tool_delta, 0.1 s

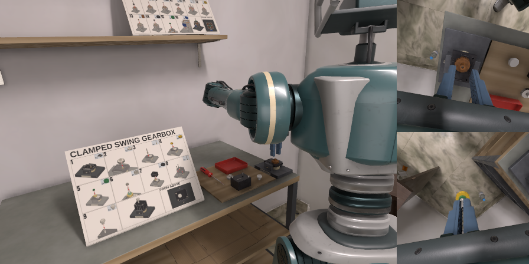R 526 397 988, 0 100 -1, -100 0 3, 5. L 323 434 998, 0 100 0, -85 0 -52, 26. Base. Camera 530, -2 30 95, 100 6 0

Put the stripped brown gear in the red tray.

R500500500500500500495 L500500520500500500500 B500500500
